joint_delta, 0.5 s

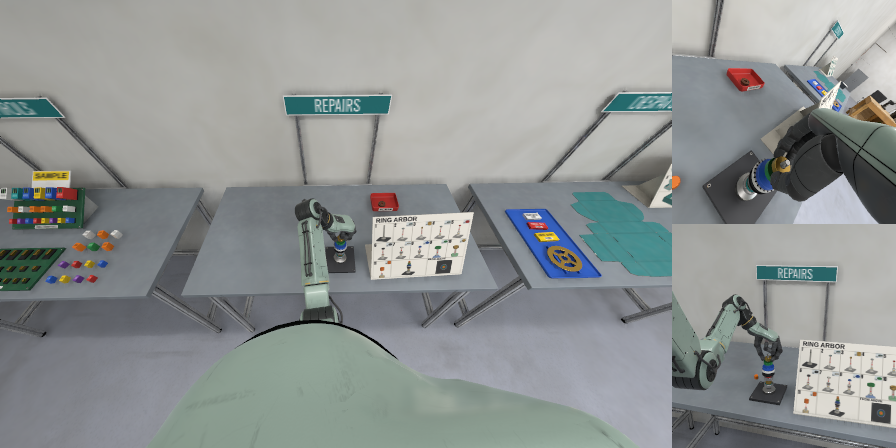R joints 10 22 90 -36 -99 67, 617 -212 189, 0 0 -100, 5 -100 0, 20, tips 20 36 148, 32 74 150, 8 76 150, -13 52 67. Torso joints 839. Base. Head -18 51. Camera 104 -24 953, 60 -20 -78, -31 -95 0

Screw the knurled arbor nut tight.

R492594347478363779499t500500500i500501500m500500500r500500500 B500500500
